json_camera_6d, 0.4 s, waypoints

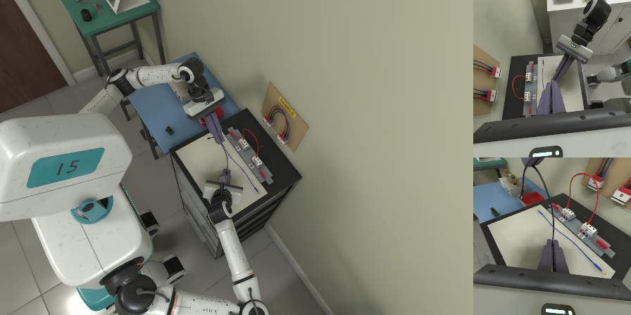R -39 60 1181, 5 -42 90, 98 21 4, 5. L -60 -63 1071, 29 76 58, -77 55 -33, 3. Base. Camera 1128, 8 -42 -90
{"right": {"position": [-0.039, 0.060, 1.181], "rotation": [0.204, -0.882, -0.424, 0.978, 0.206, 0.042], "gripper": 0.005}, "left": {"position": [-0.060, -0.063, 1.071], "rotation": [0.566, 0.353, -0.745, -0.770, 0.548, -0.326], "gripper": 0.003}, "base": [0.000, 0.000, 0.000]}

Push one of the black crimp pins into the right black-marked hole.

{"right": {"position": [-0.002, 0.052, 1.172], "rotation": [0.196, -0.862, -0.468, 0.978, 0.207, 0.027], "gripper": 0.000}, "left": {"position": [-0.053, -0.054, 1.078], "rotation": [0.526, 0.245, -0.815, -0.763, 0.560, -0.324], "gripper": 0.006}, "base": [0.000, 0.000, 0.000]}
